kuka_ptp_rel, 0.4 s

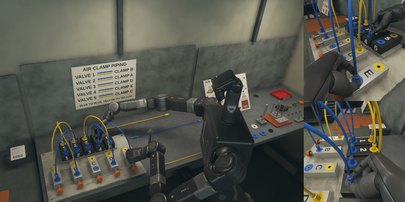R joints 71 36 -74 45 124 -50 -12, 644 -217 85, -15 64 -75, 97 23 -1, 1, tips 21 36 123, 16 60 125, 6 45 62, -11 43 56, -22 42 51. L joints 49 10 -76 105 5 -81 106, 440 -124 68, 18 -50 -84, -97 -22 -8, 1, tips 15 -37 124, 17 -61 127, 7 -45 63, -11 -43 55, -22 -42 51. Torso joints 336. Base. Camera 329 975 1110, 1 -86 -52, -100 -4 5

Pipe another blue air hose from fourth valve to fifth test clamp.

R: PTP_REL {A1 0.76, A2 0.77, A3 -0.20, A4 -0.17, A5 0.43, A6 -0.77, A7 -0.54}
R: GRIP(6.9)
R: SET_thumb({thumb_x 0.3, thumb_y -4.7, thumb_z 0.5})
R: SET_index({index_x -0.7, index_y 5.2, index_z 0.4})
L: PTP_REL {A1 -0.08, A2 1.78, A3 1.46, A4 2.54, A5 2.27, A6 -0.75, A7 -0.57}
L: GRIP(8.0)
L: SET_thumb({thumb_x 0.0, thumb_y 6.5, thumb_z 0.3})
L: SET_index({index_x -1.0, index_y -6.5, index_z -0.7})
L: SET_middle({middle_x 0.0, middle_y 0.0, middle_z 1.9})
L: SET_little({little_x -0.6, little_y 0.9, little_z 0.8})
